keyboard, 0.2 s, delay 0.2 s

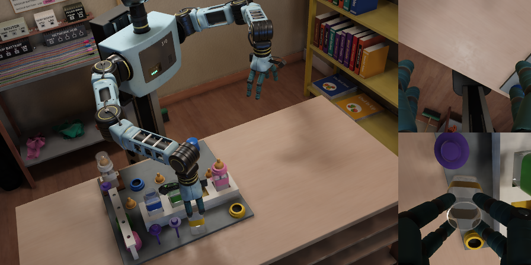R -130 990 810, 0 100 0, -23 0 97, 18, tips 18 -18 131, 19 17 131, -19 17 131, -19 -18 131. L 137 854 1249, 0 100 0, -60 0 -80, 112, tips 19 66 131, 19 -66 131, -19 -66 131, -19 66 131. Base. Camera 1107, -7 64 76, 99 11 0

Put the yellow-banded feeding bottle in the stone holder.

R> d1 r26 w4 q1 x15
